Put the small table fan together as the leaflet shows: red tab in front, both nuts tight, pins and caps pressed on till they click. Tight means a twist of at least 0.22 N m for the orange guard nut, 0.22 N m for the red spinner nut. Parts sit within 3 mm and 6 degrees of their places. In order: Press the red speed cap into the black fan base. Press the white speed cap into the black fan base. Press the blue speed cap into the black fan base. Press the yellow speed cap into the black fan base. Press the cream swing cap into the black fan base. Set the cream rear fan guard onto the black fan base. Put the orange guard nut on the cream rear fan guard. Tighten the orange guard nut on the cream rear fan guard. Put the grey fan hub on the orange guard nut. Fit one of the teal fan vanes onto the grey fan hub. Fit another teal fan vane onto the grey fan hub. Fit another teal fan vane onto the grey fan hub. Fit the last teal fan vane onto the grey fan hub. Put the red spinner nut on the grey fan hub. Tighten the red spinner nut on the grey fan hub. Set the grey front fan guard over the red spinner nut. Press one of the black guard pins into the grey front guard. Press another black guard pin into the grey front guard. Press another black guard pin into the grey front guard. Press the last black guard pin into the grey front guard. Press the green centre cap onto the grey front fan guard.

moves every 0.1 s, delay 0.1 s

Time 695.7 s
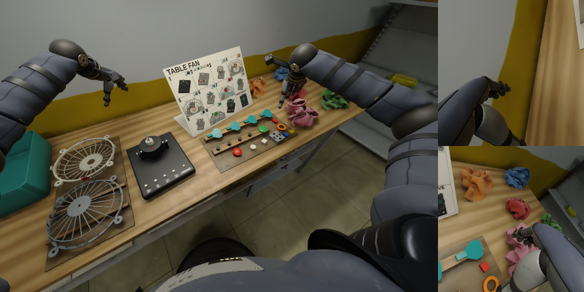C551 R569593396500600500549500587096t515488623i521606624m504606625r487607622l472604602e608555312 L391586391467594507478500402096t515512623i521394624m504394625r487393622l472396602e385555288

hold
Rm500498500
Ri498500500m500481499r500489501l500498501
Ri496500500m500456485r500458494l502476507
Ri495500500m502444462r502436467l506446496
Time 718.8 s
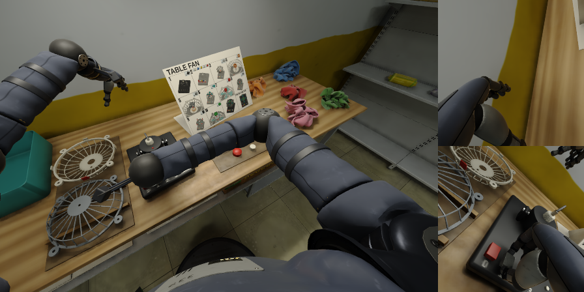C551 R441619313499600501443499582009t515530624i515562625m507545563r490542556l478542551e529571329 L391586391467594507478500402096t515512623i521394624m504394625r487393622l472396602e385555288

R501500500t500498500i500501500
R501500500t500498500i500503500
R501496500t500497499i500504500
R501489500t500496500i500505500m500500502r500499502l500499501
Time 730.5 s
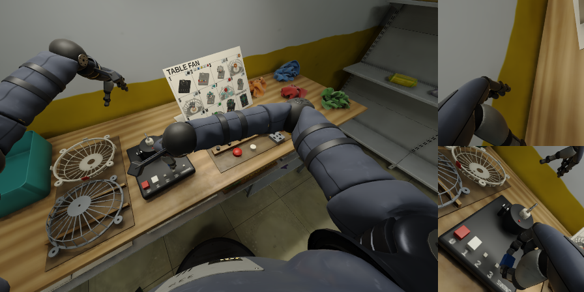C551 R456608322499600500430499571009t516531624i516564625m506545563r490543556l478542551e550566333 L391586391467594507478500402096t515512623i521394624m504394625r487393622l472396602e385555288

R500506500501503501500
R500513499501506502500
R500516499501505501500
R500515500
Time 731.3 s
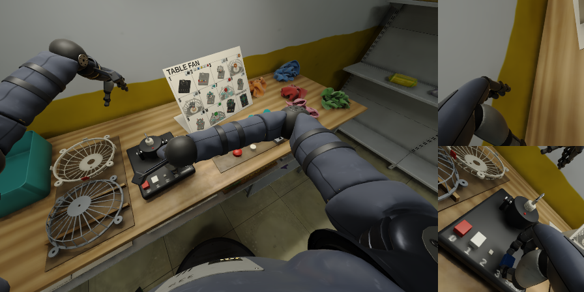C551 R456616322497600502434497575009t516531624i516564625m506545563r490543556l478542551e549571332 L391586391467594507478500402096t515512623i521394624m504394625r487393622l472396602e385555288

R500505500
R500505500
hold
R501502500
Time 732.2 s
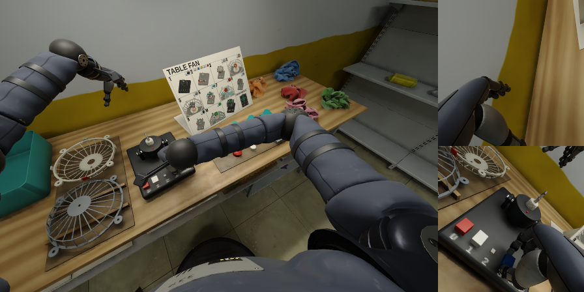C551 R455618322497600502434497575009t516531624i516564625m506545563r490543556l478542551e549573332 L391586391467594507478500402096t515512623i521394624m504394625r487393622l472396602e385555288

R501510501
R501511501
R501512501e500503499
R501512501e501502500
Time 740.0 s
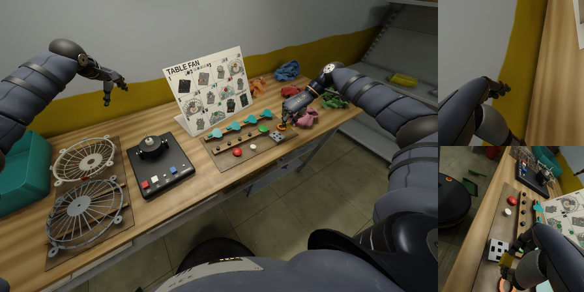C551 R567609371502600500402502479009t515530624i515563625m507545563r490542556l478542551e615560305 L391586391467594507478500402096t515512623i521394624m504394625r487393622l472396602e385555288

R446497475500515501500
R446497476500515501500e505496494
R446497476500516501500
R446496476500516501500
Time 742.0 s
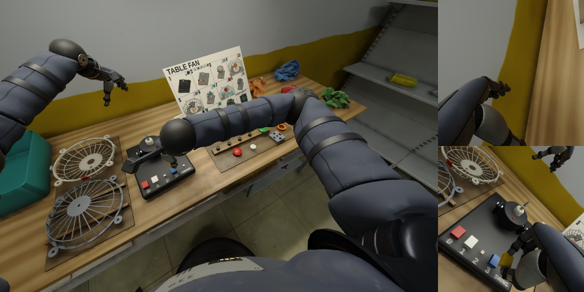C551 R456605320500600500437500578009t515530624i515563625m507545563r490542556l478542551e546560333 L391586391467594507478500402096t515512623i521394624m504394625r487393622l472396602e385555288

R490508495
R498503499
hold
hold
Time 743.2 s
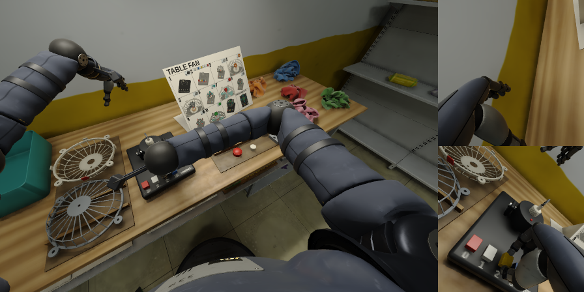C551 R449615318499600500442499582009t515530624i515563625m507545563r490542556l478542551e538567332 L391586391467594507478500402096t515512623i521394624m504394625r487393622l472396602e385555288

R500505500
R500505500
hold
hold
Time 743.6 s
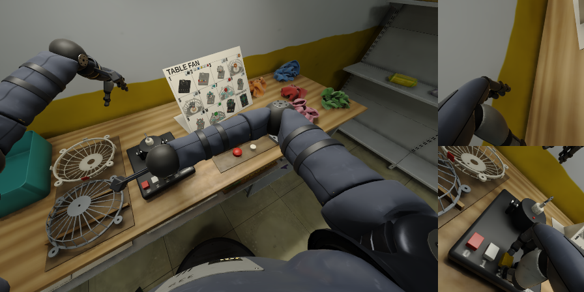C551 R449618318499600500442499582009t515530624i515563625m507545563r490542556l478542551e538567332 L391586391467594507478500402096t515512623i521394624m504394625r487393622l472396602e385555288

R500504500
R500506500
R500508500
R500510500
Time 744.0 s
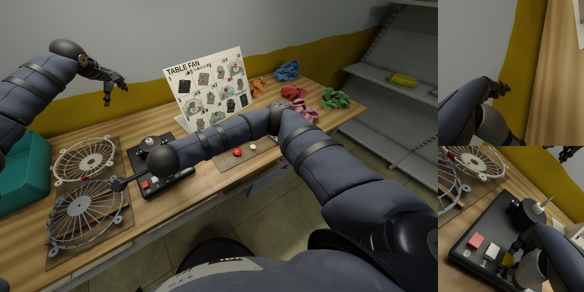C551 R449618318498600500442499582009t515530624i515563625m507545563r490542556l478542551e538568332 L391586391467594507478500402096t515512623i521394624m504394625r487393622l472396602e385555288

R500511500
R501512501
hold
R501511500
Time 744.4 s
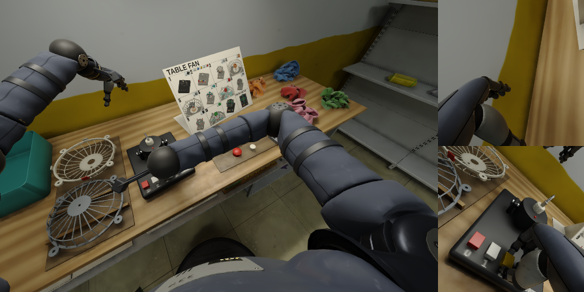C551 R448619318498600500442498582009t515530624i515563624m507545563r490542556l478542551e538569332 L391586391467594508478500402096t515512623i521394624m504394625r487393622l472396602e385555288

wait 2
R501506500t501511497i502489497
R501501500t500499500i500499500
R500501500t500498500i500501500
R500500500t500497500i500502500
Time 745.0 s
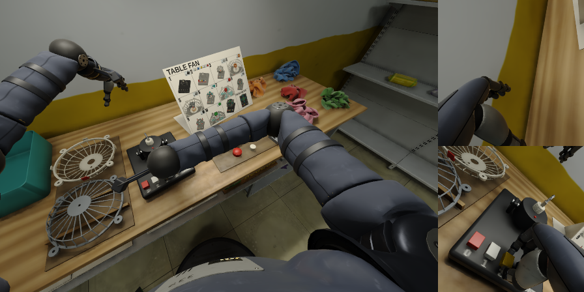C551 R449618318498600500442499582011t515528624i515564625m507545563r490542556l478542551e538568332 L391586391467594507478500402096t515512623i521394624m504394625r487393622l472396602e385555288

R501496500t500497500i500504500
R501489500t500497500
R503478501t500497500m500500501
R509470504500498500500i500502500m500499505r500498503l500499501e510480504
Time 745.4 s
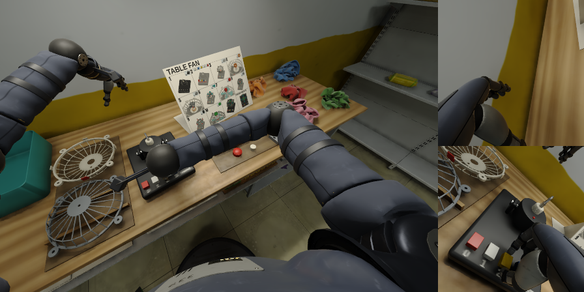C551 R449615318498600500442499582016t515525624i515567625m507545563r490542556l478542551e538566332 L391586391467594507478500402096t515512623i521394624m504394625r487393622l472396602e385555288

R526472511500494500500t500498500i500502500m500498507r500498506l501498505
R544478517500489500500i500502501m500498508r500499505l500498504
R555484522500487500500i500502501m500500506r500500503l501498506
R557487523500486500500m500500502r500501504e578489492
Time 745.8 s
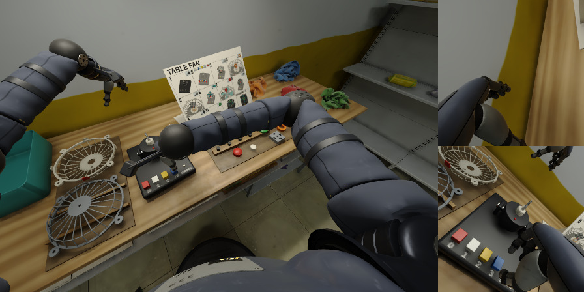C551 R460606322499600500436499577018t515523624i515570625m507543569r490540561l478540554e552561334 L391586391467594507478500402096t515512623i521394624m504394625r487393622l472396602e385555288

R557489523500486500500m500500502l501499504
R557491523500486499500m500500502
R558495523500486499500r500500502
R558498523499485499500
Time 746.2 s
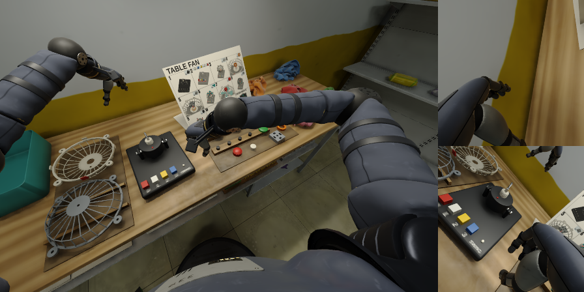C551 R484600332499600500421499562019t514523624i515571626m507543573r490541564l479539559e584557327 L391585391467594507478500402096t515512623i521394624m504394625r487393622l472396602e385555288

R558500523499485499500t501500501r500499501e554497463
R558502524500485500500e546496462
R558505524500486500500
R557508523500486500500
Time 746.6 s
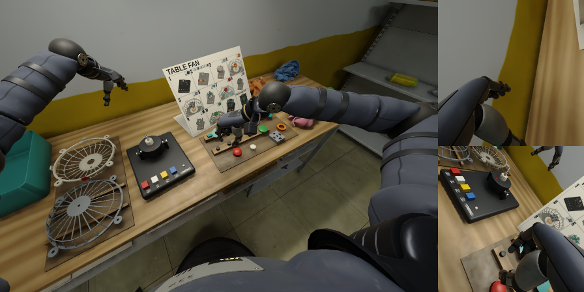C551 R512601343499600499409500541019t515523625i515571626m507543574r490540566l479539559e612557308 L391586391467594507478500402096t515512623i521394624m504394625r487393622l472396602e385555288

R553512522501486499500
R545517518501488499500
R528523511500492500500
R512525505
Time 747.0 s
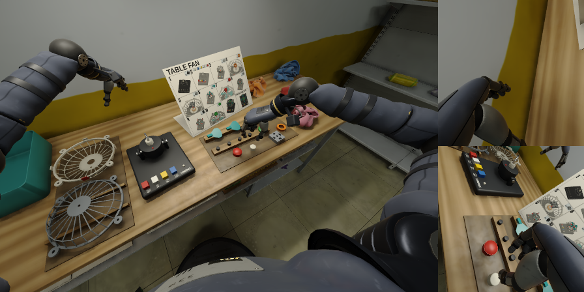C551 R531605351500600500403500526019t515523625i515571626m507543574r490540566l479539559e618558300 L391586391467594507478500402096t515512623i521394624m504394625r487393622l472396602e385555288

R502517501500499499500
R500506500
hold
hold
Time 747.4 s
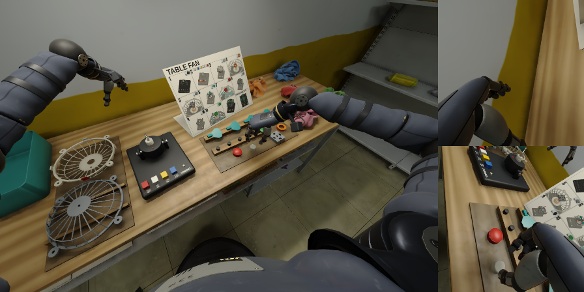C551 R534612352500600500403500523019t515523625i515571626m507543574r490540566l479539559e619560299 L391586391467594507478500402096t515512623i521394624m504394625r487393622l472396602e385555288

R501511503t500495500i500505500
R502523506
R501527504
R501523502
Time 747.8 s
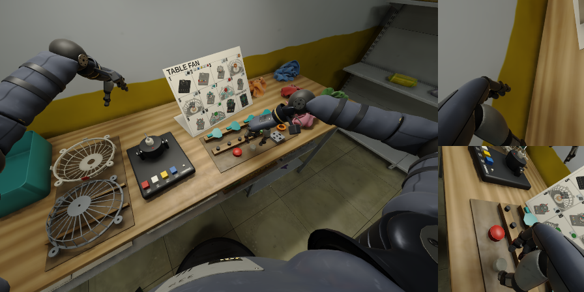C551 R535617353500600500403500523024t515520625i515574626m507543574r490540566l479539559e618562300 L391586391467594507478500402096t515512623i521394624m504394625r487393622l472396602e385555288

R500514500
hold
hold
hold
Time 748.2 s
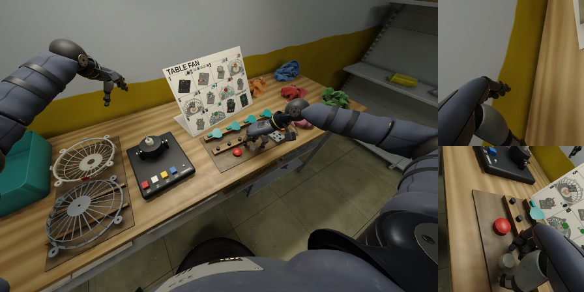C551 R535624354500600500403500523026t515518625i515576626m507543574r490540566l479539559e618564300 L391586391467594507478500402096t515512623i521394624m504394625r487393622l472396602e385555288

Rt500511500i500491500
Rt500514500i500487500
Rt500514500i500487500
Rt500505499i500494499
Rt501511496i502488496m500500498r500500498l500501498
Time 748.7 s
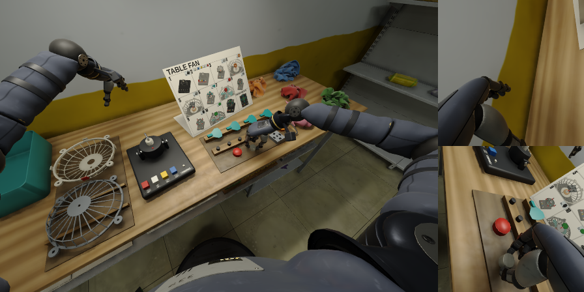C551 R535623354500600500403500523011t515529625i515566626m507543574r490540566l479539559e618564300 L391586391467594507478500402096t515512623i521394624m504394625r487393622l472396602e385555288

Rt502520492i503480492m500500497r500500497l501500497
Rt502525491i504477491
Rm500500497r500500497l501501497
Rm500500497r500500497l501501497
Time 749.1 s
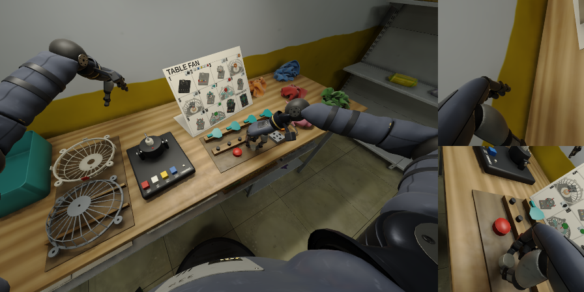C551 R535623354500600500403500523009t515530624i515564625m507543572r490540563l479539557e618564300 L391586391467594507478500402096t515512623i521394624m504394625r487393622l472396602e385555288

Rm500500497
Rt503523492m500500497r500501497l500500498
hold
R500497500m500500497r500501497l500500498
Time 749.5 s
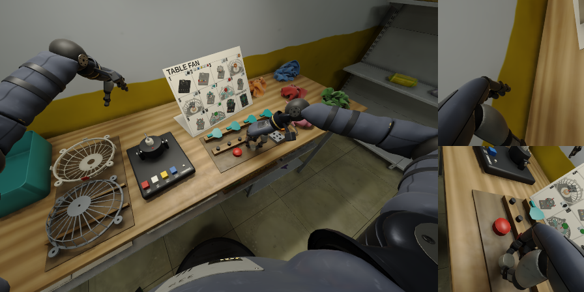C551 R535623354500600500403500523008t514530624i516564625m507543568r490540560l479540554e618564300 L391586391467594507478500402096t515512623i521394624m504394625r487393622l472396602e385555288

R500493500
R500488500t504523492m500500497r500501498l500501498e501493500
R500482500
R500480500
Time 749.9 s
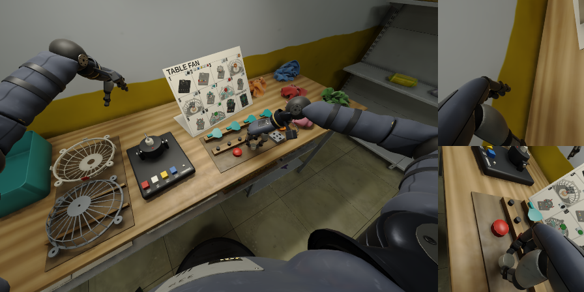C551 R535621354500600500403500523009t515530624i516564625m507543565r490541557l479540552e618562300 L391586391467594507478500402096t515512623i521394624m504394625r487393622l472396602e385555288

R500483499m500501499r500501499l500501500
R500488500
hold
hold
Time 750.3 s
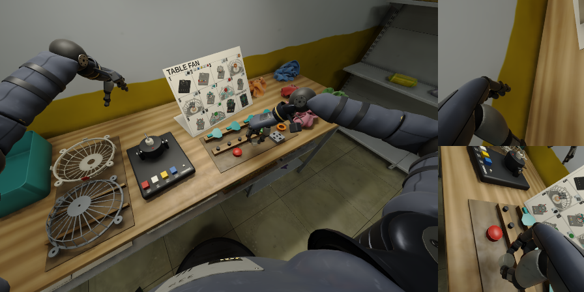C551 R535613354500600500403500523009t515530624i516564625m507544563r490542556l478541551e619560300 L391586391467594507478500402096t515512623i521394624m504394625r487393622l472396602e385555288

hold
R490492496
R477484491
R461485486500499500500
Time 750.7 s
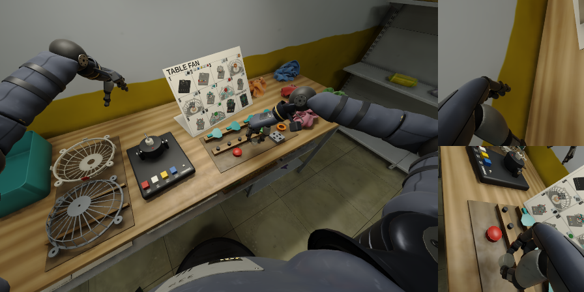C551 R533612353500600500403500523009t515530624i516564625m507544563r490543556l478542551e618560300 L391586391467594507478500402096t515512623i521394624m504394625r487393622l472396602e385555288

R449490482
R444493479500498500500e472498530
R443493479e468497531
R443494479t504524492e462497532
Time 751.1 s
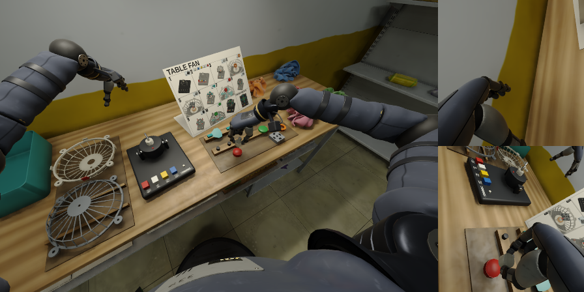C551 R511607345500600500402500521009t515530624i516564625m507544563r490543556l478542551e606559313 L391586391467594507478500402096t515512623i521394624m504394625r487393622l472396602e385555288

R443495479500499500500
R443496479
R443496479500499501500
R444497479501498501500
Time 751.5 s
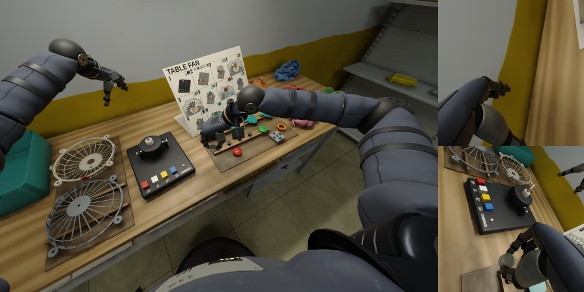C551 R486605336501600499402501519009t516530624i516564625m507544563r490543556l478542551e586559326 L391586391467594507478500402096t515512623i521394624m504394625r487393622l472396602e385555288

R447498480e448496519
R459504484
R474510490
R488509496
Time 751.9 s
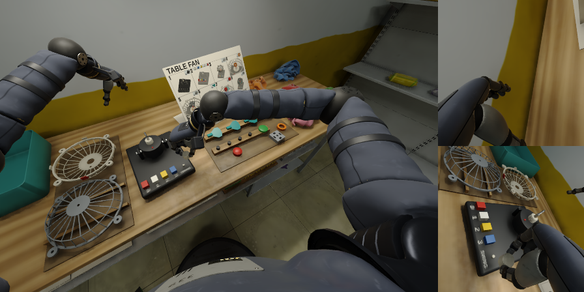C551 R468604329500600500402500518009t516530624i516564625m507544563r490543556l478542551e571557332 L391585391467594507478500402096t515512623i521394624m504394625r487393622l472396602e385555288

hold
hold
hold
R500507500499499500500
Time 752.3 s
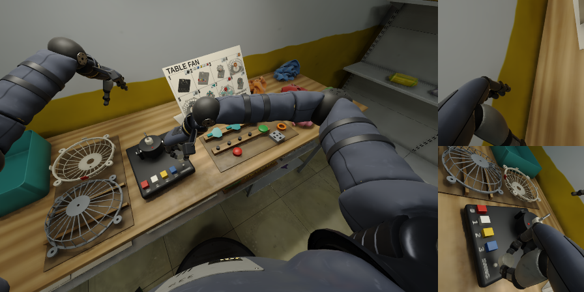C551 R464607328500600500402500518009t516530624i516564625m507544563r490543556l478542551e568559332 L391585391467594507478500402096t515512623i521394624m504394625r487393622l472396602e385555288

R500514501498499500500
R501517501498500500500
R501515500
R500511500
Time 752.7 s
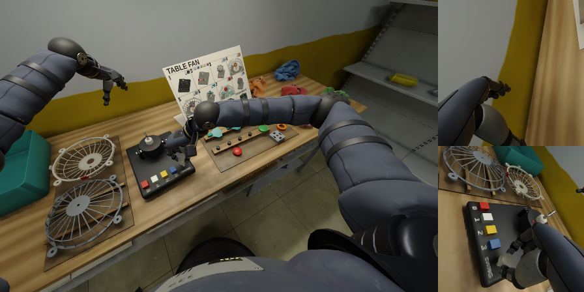C551 R464611328500600498401500517009t516530624i516564625m507544563r490543556l478542551e568562332 L391585391467594507478500402096t515512623i521394624m504394625r487393622l472396602e385555288

R500507499
R500505499
R500505500
R500505501
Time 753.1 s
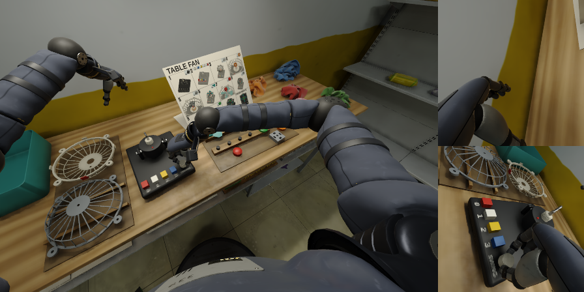C551 R464615328500600498402500517009t516530624i516564625m507544563r490543556l478542551e568564332 L391585391467594507478500402096t515512623i521394624m504394625r487393622l472396602e385555288

R500505500
hold
hold
R500502500
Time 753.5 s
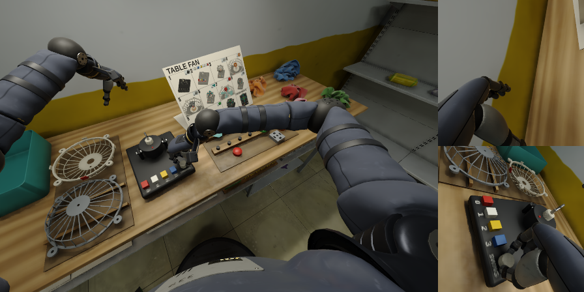C551 R464617328500600498402500517009t517530624i516564625m507544563r490543556l478542551e568565332 L391585391467594507478500402096t515512623i521394624m504394625r487393622l472396602e385555288

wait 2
R500504500
R500507500
R501509500
R501511500
R500512500
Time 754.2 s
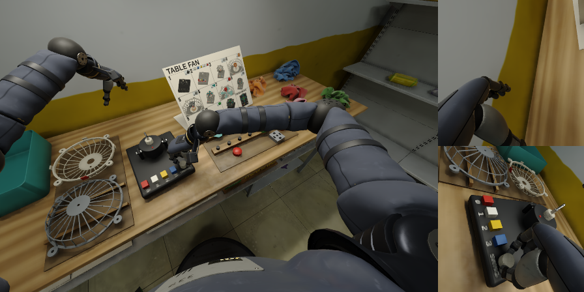C551 R464617329499600498402500517009t517530624i516564625m507544563r490543556l478542551e568566332 L391585391467594507478500402096t515512623i521394624m504394625r487393622l472396602e385555288

R500513500t501523492
hold
hold
R501506500t501513497i501489497
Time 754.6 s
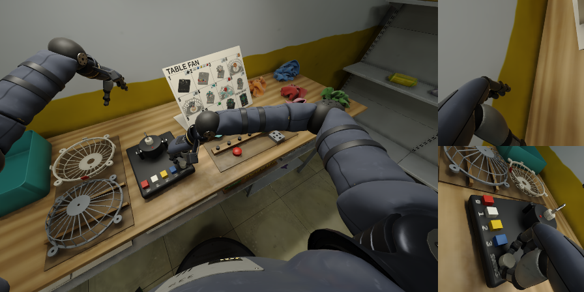C551 R464618329499600499402499517009t516529624i516563625m507544563r490543556l478542551e568566332 L391585391467594508478500402096t515512623i521394624m504394625r487393622l472396602e385555289

R501500500t500501500i500501500
R501500501t500499500i500501500
R501500500t500497500i500502500
R501496500t500497500i500503500
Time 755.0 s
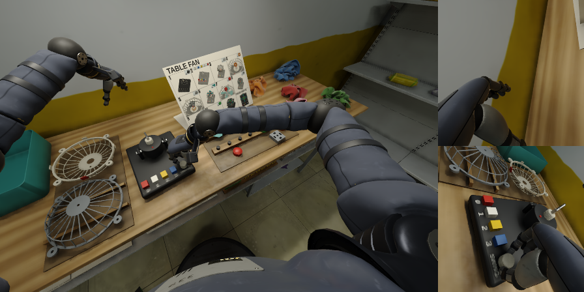C551 R464617328500600498402500517012t516528625i516565625m507544563r490543556l478542551e568566331 L391585391467594507478500402096t515512623i521394624m504394625r487393622l472396602e385555288

R501490500t500494500i500506500m500499503r500499502l500499501
R500482500i500506500m500500506r500497503l500499504
R500477500t499497500i499503500m500498507r500498506l500499503e499485501
R500476500t499499500i499501500m499500506r500499504l501499505e499484501
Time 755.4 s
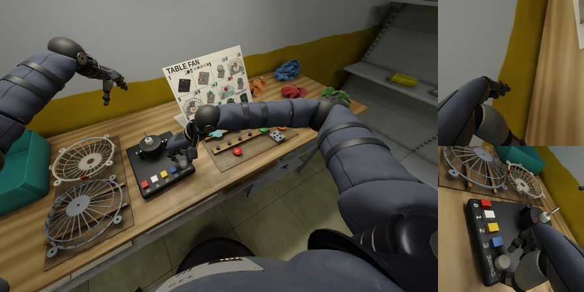C551 R464612328500600498402500518020t516522625i516571625m507544567r490540558l478540553e568564332 L391585391467594507478500402096t515512623i521394624m504394625r487393622l472396602e385555288

R500480500m499500505r500500503l500500503e499488501
R500488499r500500502l500500503e499493501
Rr500500502l500500502
Rm500500502r500500502
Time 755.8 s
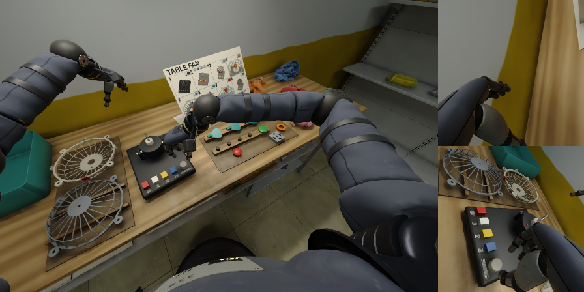C551 R464606328500600498402500517021t515522625i515572625m506543573r490540563l478540557e568559332 L391586391467594507478500402096t515512623i521394624m504394625r487393622l472396602e385555288

Rr500500502
R500500500r500500502l501500501 B500500501
B500500509
B500500525
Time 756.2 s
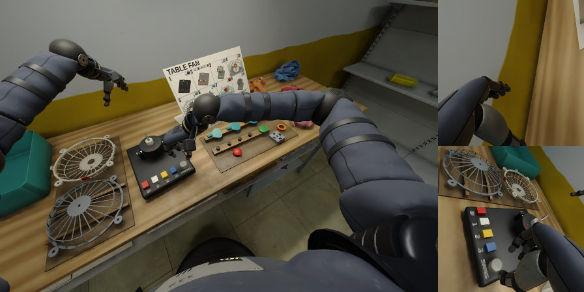C551 R464606328500600498402500517021t515522625i515572625m506543574r490540565l479540559e568559332 L391586391467594507478500402096t515512623i521394624m504394625r487393622l472396602e385555288

Rl500499501 L498500499 B500500543
R497500499 L496500498500499500500 B500500557
B500500565
R499500499 L499500499 B500500567
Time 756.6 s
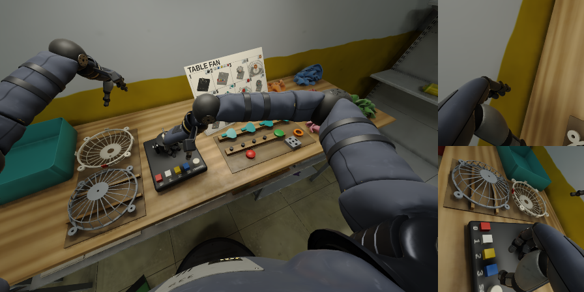C551 R464606328500600498402500517021t515522625i515572625m506543574r490540566l479539560e571559330 L390586391466594507479500402096t515512623i521394624m504394625r487393622l472396602e387555291

B500500564
B500500556
B500500544
B500500527
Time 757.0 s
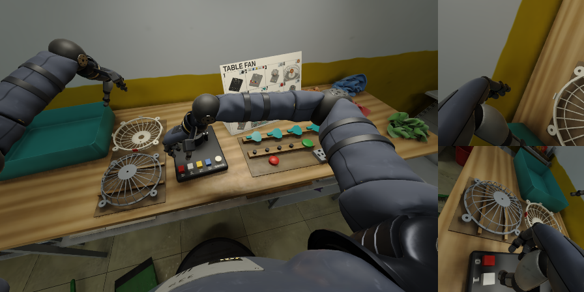C551 R464606328500600498402501517021t515522625i515572625m506543574r490540566l479539560e568559332 L390586391467594507479500402096t515512623i521394624m504394625r487393622l472396602e385555288

L502499501
R503500501 L504499502
hold
hold
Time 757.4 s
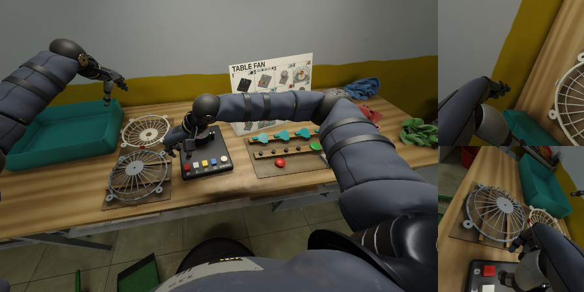C551 R464606328500600498402500517021t515522625i515572625m506543574r490540566l479539560e568559332 L391586391467594507479500402096t515512623i521394624m504394625r487393622l472396602e385555288

hold
hold
Lm500503500
Li498500500m500520498r500513501l500503502
